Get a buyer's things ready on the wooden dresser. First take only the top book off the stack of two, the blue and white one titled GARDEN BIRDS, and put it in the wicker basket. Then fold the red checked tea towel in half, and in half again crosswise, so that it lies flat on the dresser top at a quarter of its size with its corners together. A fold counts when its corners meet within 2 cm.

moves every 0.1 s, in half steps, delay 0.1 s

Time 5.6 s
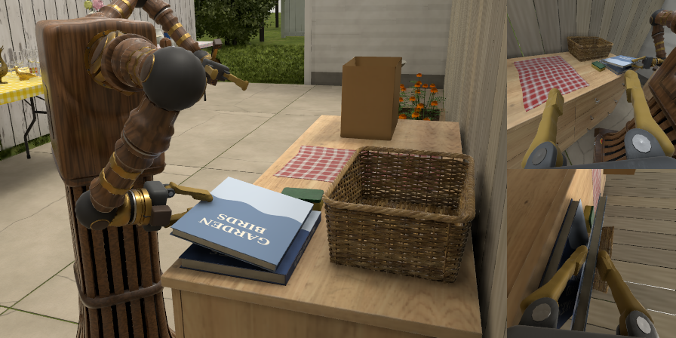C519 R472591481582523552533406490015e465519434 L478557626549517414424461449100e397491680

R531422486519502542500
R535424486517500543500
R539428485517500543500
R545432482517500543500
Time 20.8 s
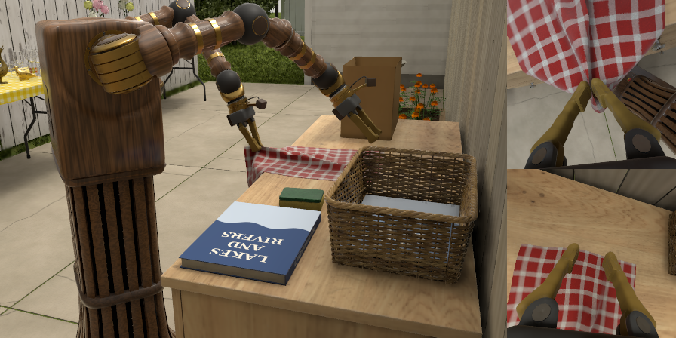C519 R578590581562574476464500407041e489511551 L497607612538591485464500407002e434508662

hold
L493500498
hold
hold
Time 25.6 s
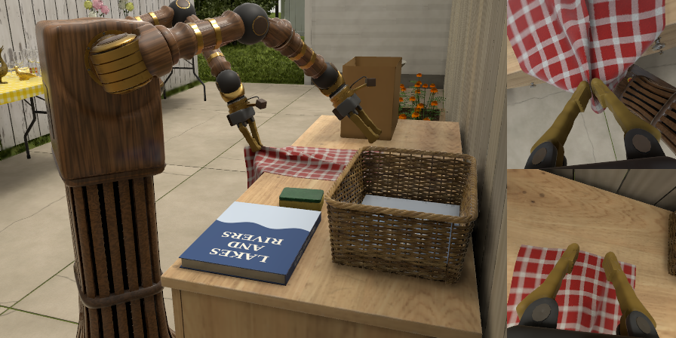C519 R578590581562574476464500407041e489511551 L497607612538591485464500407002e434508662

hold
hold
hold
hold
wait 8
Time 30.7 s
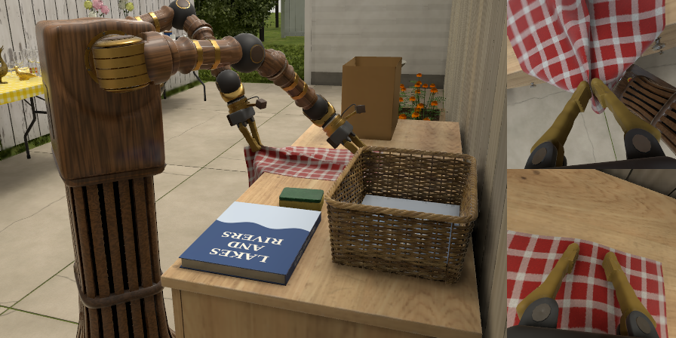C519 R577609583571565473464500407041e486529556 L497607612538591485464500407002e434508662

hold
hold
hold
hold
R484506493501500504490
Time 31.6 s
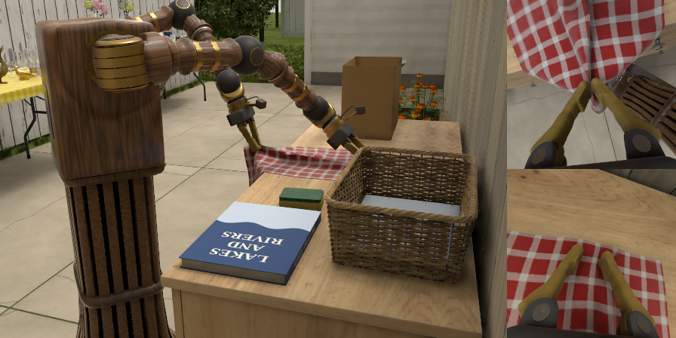C519 R577609583570567473464500407026e487529556 L497607612538591485464500407002e434508662

R486502493503498507490
R487502494503500507490
R487500494504500509494
R486500493504500509500
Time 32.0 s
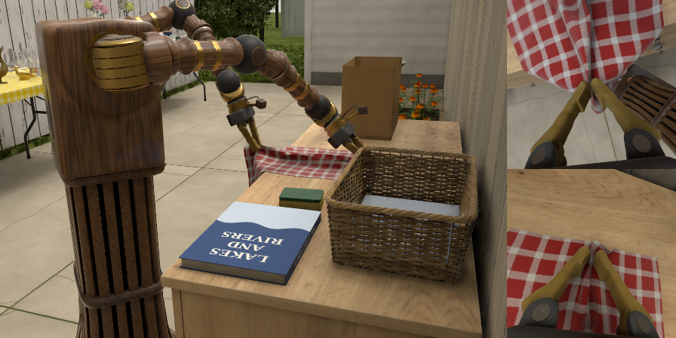C519 R577610583567569474464500407005e488529555 L497607612538591485464500407002e434508662

R486498493503498507500
R486498493503498507500
R484498493503498507500
hold
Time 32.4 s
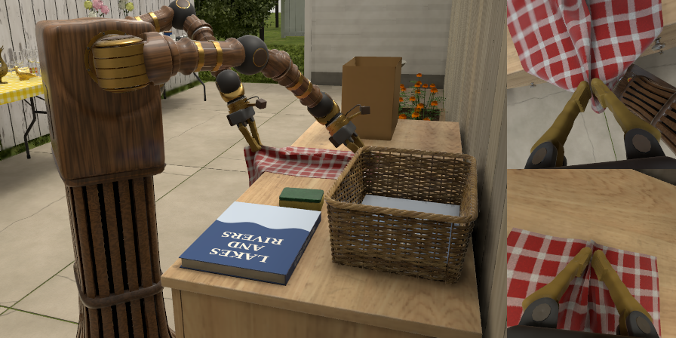C519 R577610583564573475465500406002e489529553 L497607612538591485464500407002e434508662

hold
hold
hold
R486498493
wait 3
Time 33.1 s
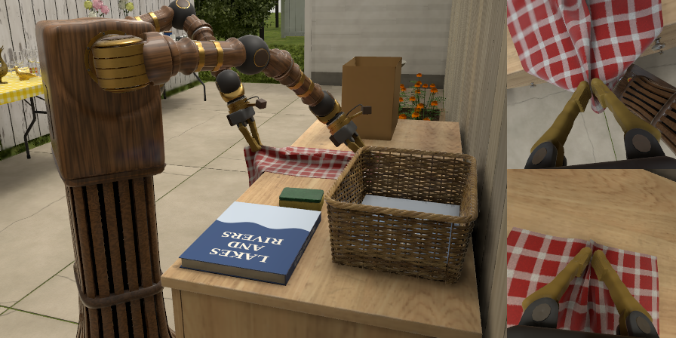C519 R577610583563574476465500406002e489529553 L497607612538591485464500407002e434508662

hold
hold
hold
hold
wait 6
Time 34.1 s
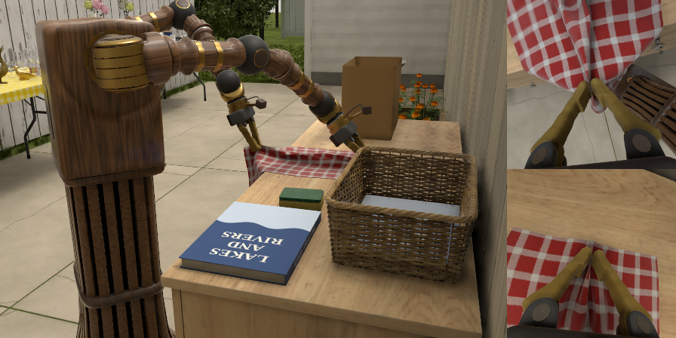C519 R577610583563574476465500406002e489529553 L497607612538591485464500407002e434508662

hold
hold
hold
hold
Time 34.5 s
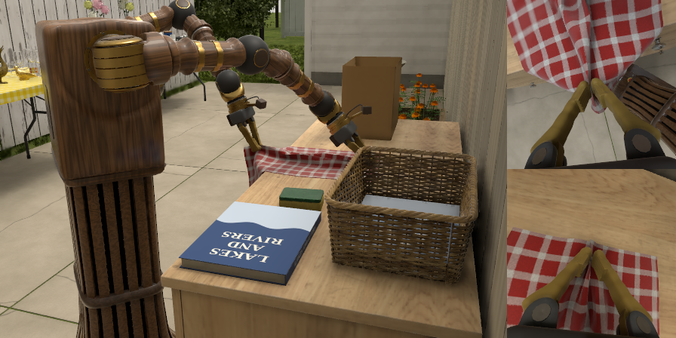C519 R577610583563574476465500406002e489529553 L497607612538591485464500407002e434508662

hold
hold
hold
hold
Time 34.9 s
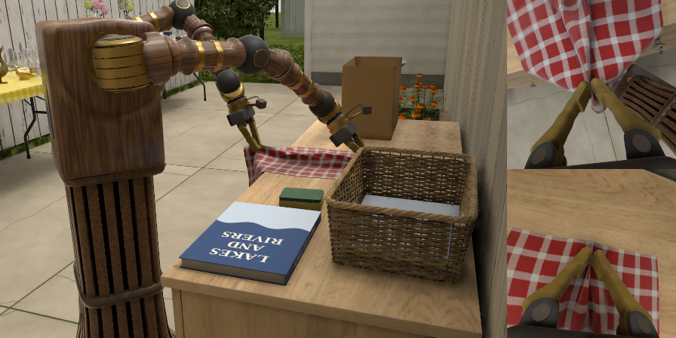C519 R577610583563574476465500406002e489529553 L497607612538591485464500407002e434508662

hold
hold
hold
hold
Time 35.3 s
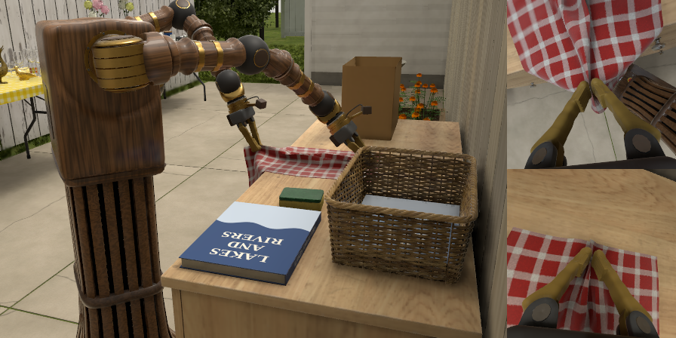C519 R577610583563574476465500406002e489529553 L497607612538591485464500407002e434508662

hold
hold
hold
hold
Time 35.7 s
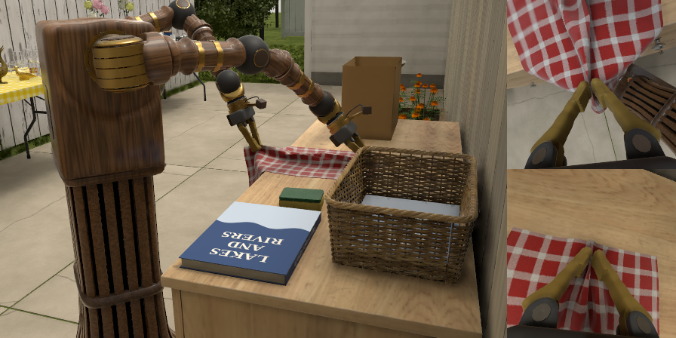C519 R577610583563574476465500406002e489529553 L497607612538591485464500407002e434508662

hold
hold
hold
hold
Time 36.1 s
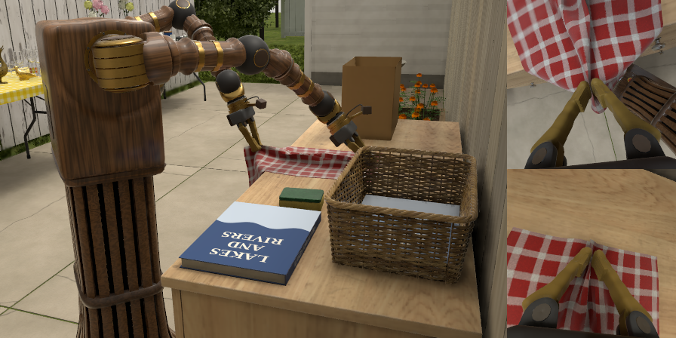C519 R577610583563574476465500406002e489529553 L497607612538591485464500407002e434508662

hold
hold
hold
hold
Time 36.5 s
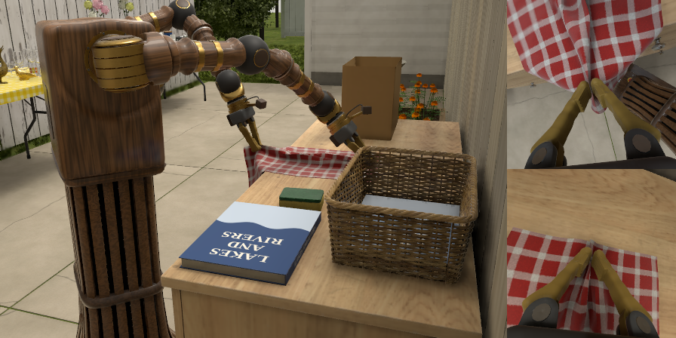C519 R577610583563574476465500406002e489529553 L497607612538591485464500407002e434508662

hold
hold
hold
hold
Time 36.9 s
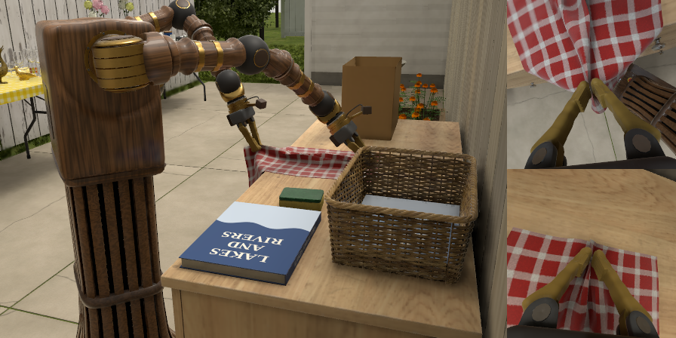C519 R577610583563574476465500406002e489529553 L497607612538591485464500407002e434508662

hold
hold
hold
hold
hold
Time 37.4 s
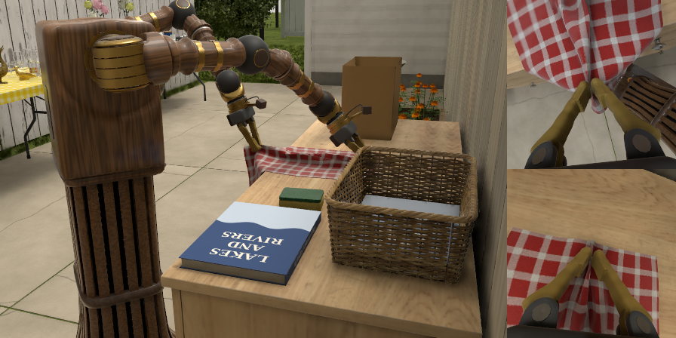C519 R577610583563574476465500406002e489529553 L497607612538591485464500407002e434508662

hold
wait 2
R498472494511498496500 L504480499511500496500
R509448494524498490500e508476488 L514458497522498491500e514494481
R521418494535498486500e512444480 L524434495532498488500e524458447
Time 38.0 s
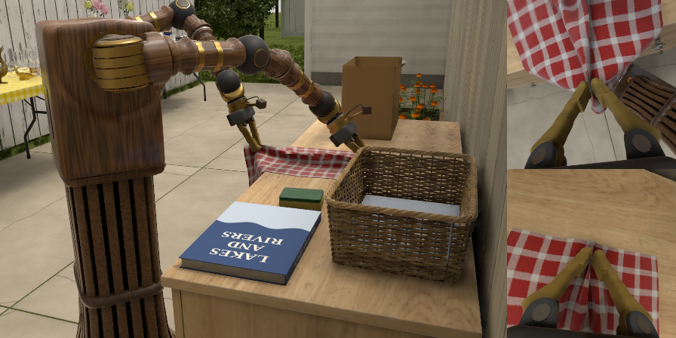C519 R577609583563574478465502406002e489524552 L498606612539591488464503407002e435506661

R526406494542496486500e512442476 L528426495538498487500e528448435
R533406498544496485500 L538422498540498486500
R546410497544496485500 L549424498540498486500
R556416501544498485500 L562424499539498485500
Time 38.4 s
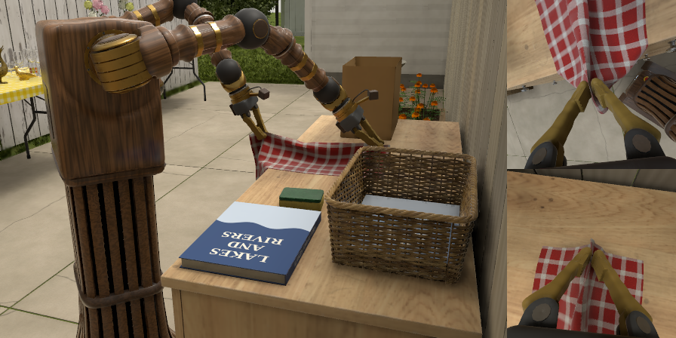C519 R584595582570572495467526409002e489509549 L504594612546589506466524409002e438496650

R565420502544498485500 L574426501539498485500
R574422503544498485500 L584426501539500485500
R576426502544498485500 L587430502540500486500
R563438501536498488500 L574440503534500489500
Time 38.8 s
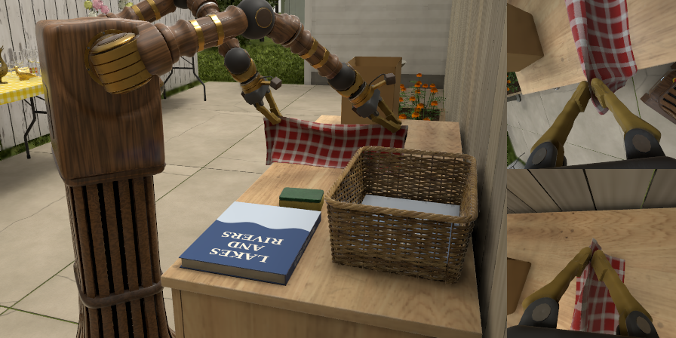C519 R597582583575565513471550418002e494509541 L516582612553581525469546417002e441490637

R546450497528500489500 L556452501526500490500
R530456499522498491500 L543462500519500493500
R514468492517500493500 L530472501514500492500
R500480489
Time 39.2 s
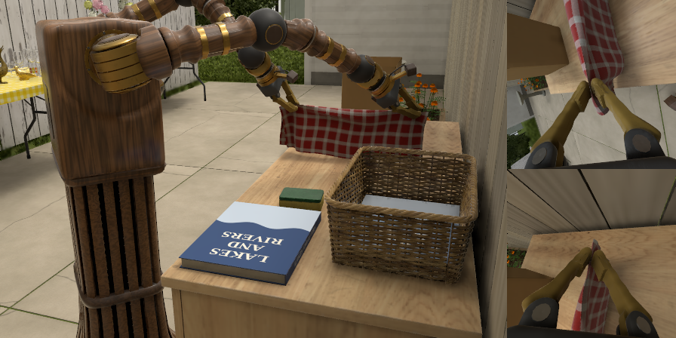C519 R608574584578558523474564428002e499516534 L527574613557574537472559425002e444490630

L506492498
hold
hold
hold
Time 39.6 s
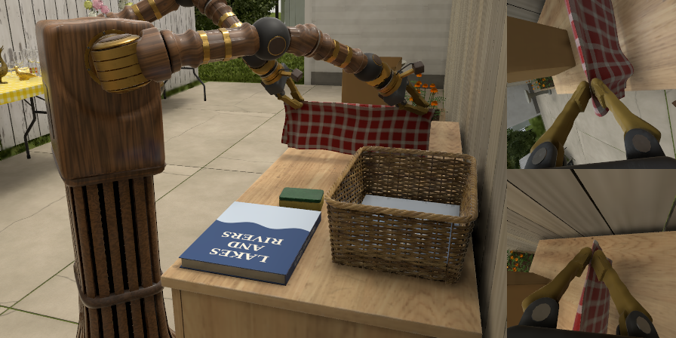C519 R611573583579557524474566430002e500518533 L529573613558572539473562426002e444490628

R473496496
L496500500
hold
hold
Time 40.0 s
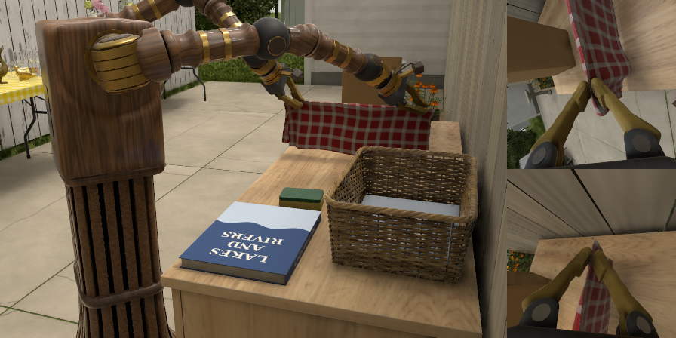C519 R611573583579557524474566430002e500518533 L529573613558572539473562426002e444490629

L496500500
hold
hold
hold
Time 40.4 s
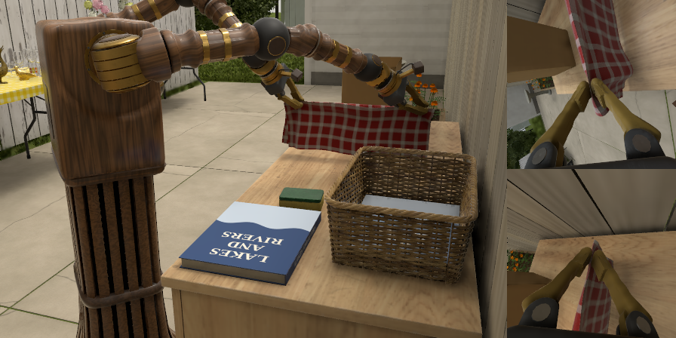C519 R611573583579557524474566430002e500518533 L529573613558572539473562426002e444490629

hold
hold
hold
hold
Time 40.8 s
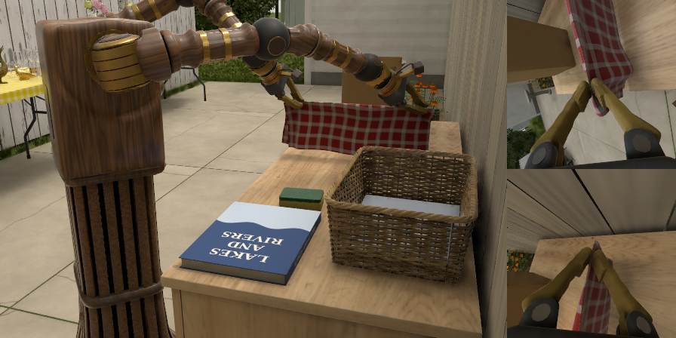C519 R611573583579557524474566430002e500518533 L529573613558572539473562426002e444490629

hold
hold
hold
hold
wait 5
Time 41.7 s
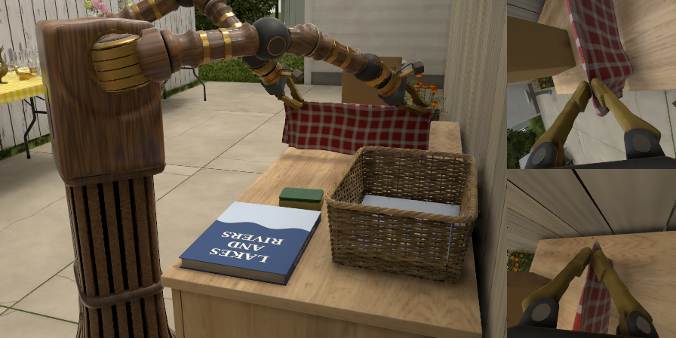C519 R611573583579557524474566430002e500518533 L529573613558572539473562426002e444490629

hold
hold
hold
hold
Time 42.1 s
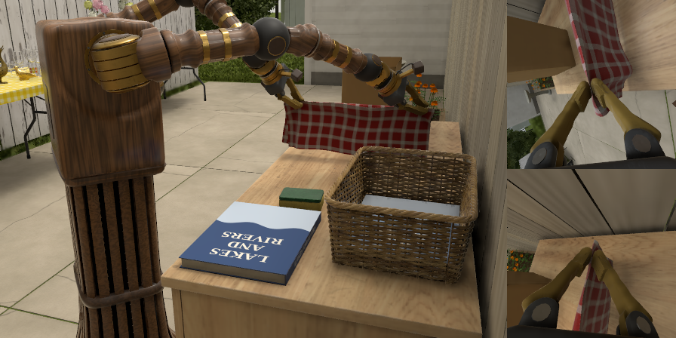C519 R611573583579557524474566430002e500518533 L529573613558572539473562426002e444490629

hold
hold
hold
hold
hold
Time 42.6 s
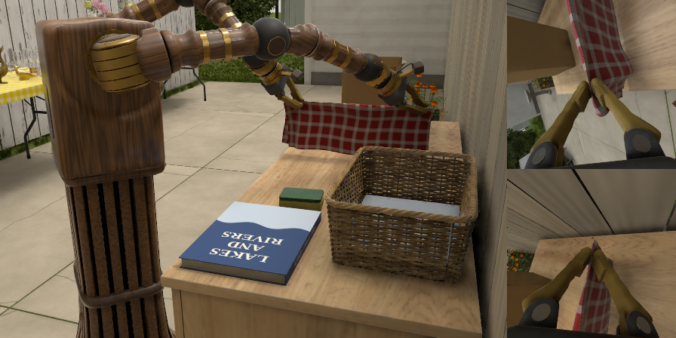C519 R611573583579557524474566430002e500518533 L529573613558572539473562426002e444490629

hold
hold
hold
hold
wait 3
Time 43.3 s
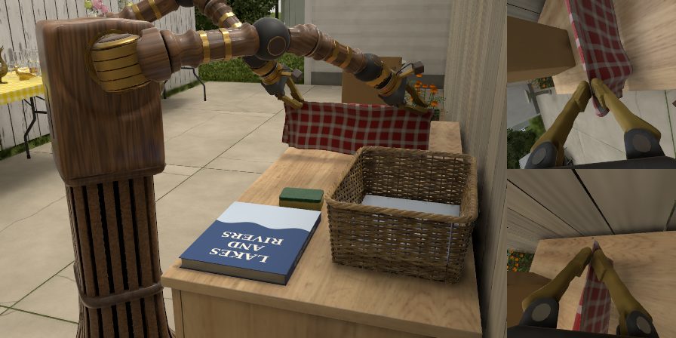C519 R611573583579557524474566430002e500518533 L529573613558572539473562426002e444490629

hold
hold
hold
hold
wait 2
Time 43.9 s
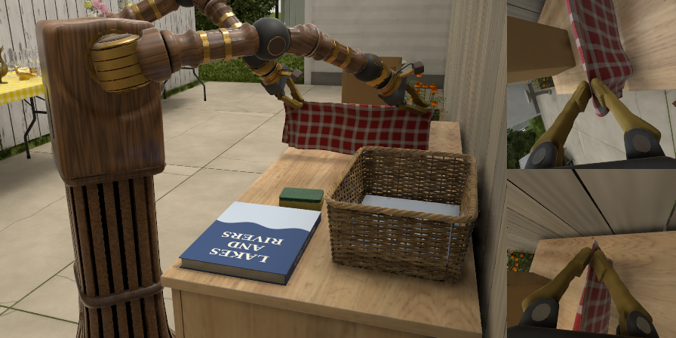C519 R611573583579557524474566430002e500518533 L529573613558572539473562426002e444490629

hold
hold
hold
hold
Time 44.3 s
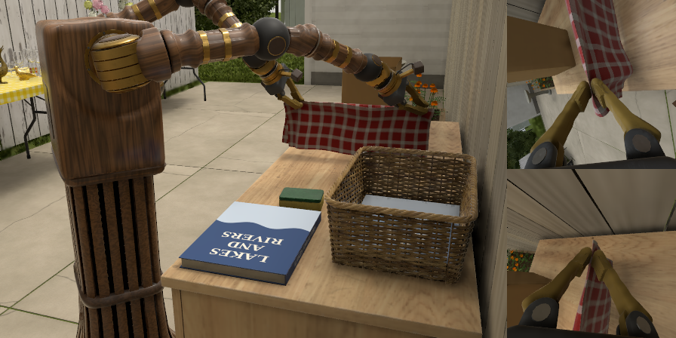C519 R611573583579557524474566430002e500518533 L529573613558572539473562426002e444490629

hold
hold
hold
hold
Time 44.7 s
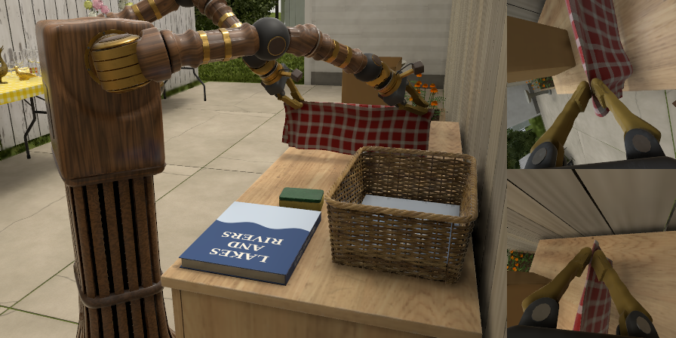C519 R611573583579557524474566430002e500518533 L529573613558572539473562426002e444490629

hold
hold
hold
hold
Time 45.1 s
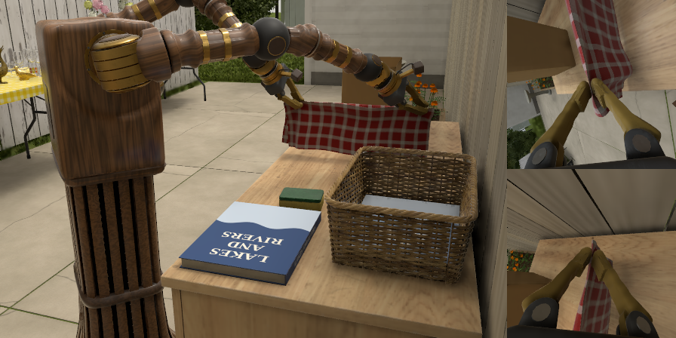C519 R611573583579557524474566430002e500518533 L529573613558572539473562426002e444490629

hold
hold
hold
hold
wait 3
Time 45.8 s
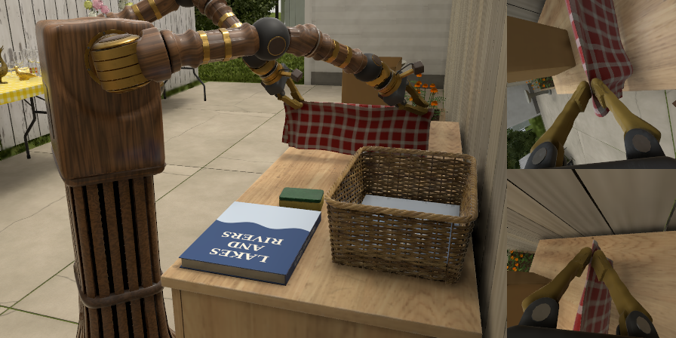C519 R611573583579557524474566430002e500518533 L529573613558572539473562426002e444490629

hold
hold
hold
hold
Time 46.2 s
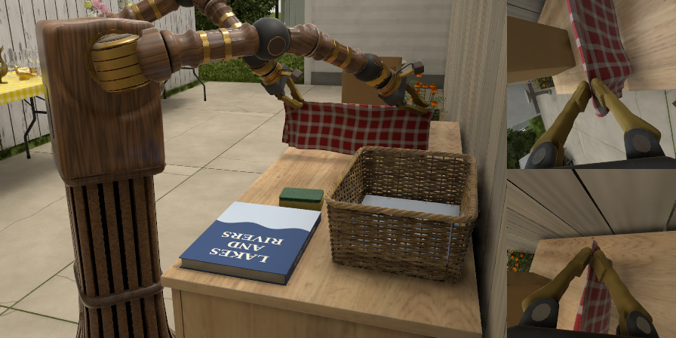C519 R611573583579557524474566430002e500518533 L529573613558572539473562426002e444490629

hold
hold
hold
hold
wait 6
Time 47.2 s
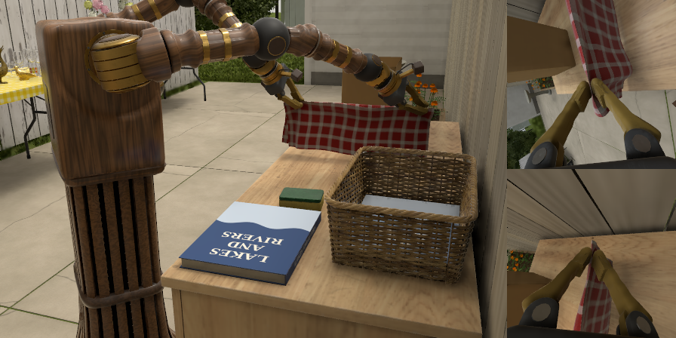C519 R611573583579557524474566430002e500518533 L529573613558572539473562426002e444490629

hold
hold
hold
hold
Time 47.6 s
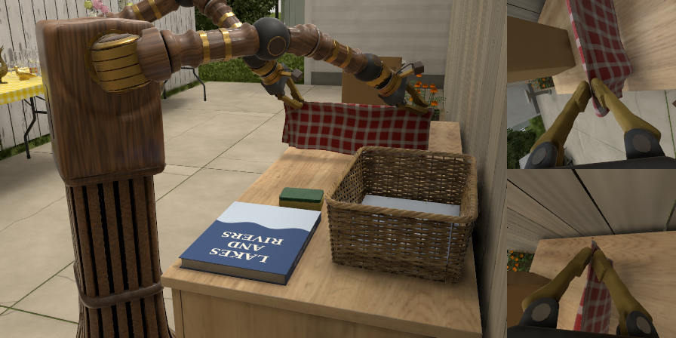C519 R611573583579557524474566430002e500518533 L529573613558572539473562426002e444490629

hold
hold
hold
hold
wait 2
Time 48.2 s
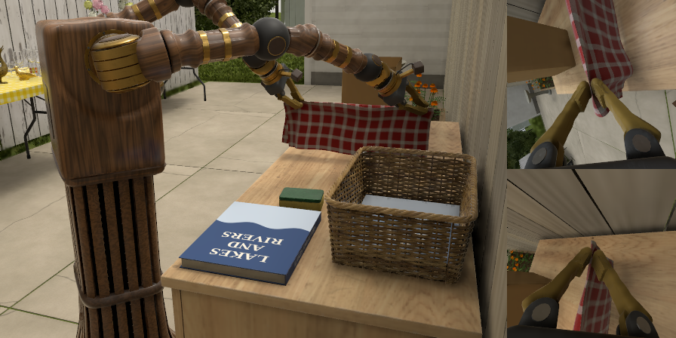C519 R611573583579557524474566430002e500518533 L529573613558572539473562426002e444490629

hold
hold
hold
hold
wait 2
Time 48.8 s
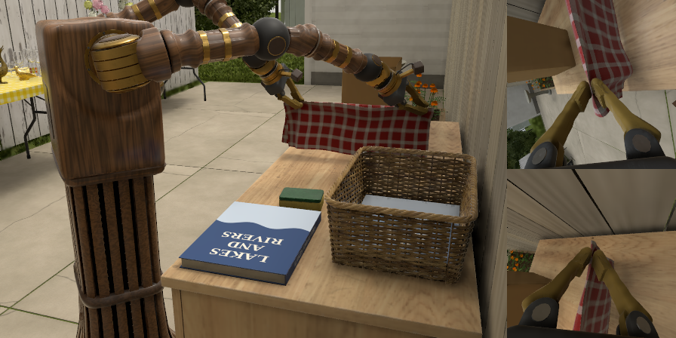C519 R611573583579557524474566430002e500518533 L529573613558572539473562426002e444490629

hold
hold
hold
hold
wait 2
